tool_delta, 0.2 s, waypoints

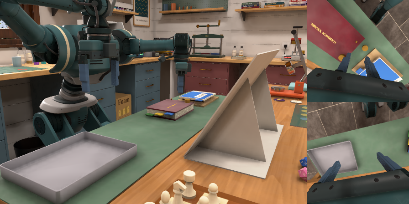R -146 122 714, 0 100 0, 51 0 86, 110. L 119 209 1114, 0 100 0, 3 0 100, 42. Base. Camera 291, 0 23 97, 100 -1 0

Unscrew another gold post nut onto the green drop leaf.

R500500500 L496492499500500554500 B500500500
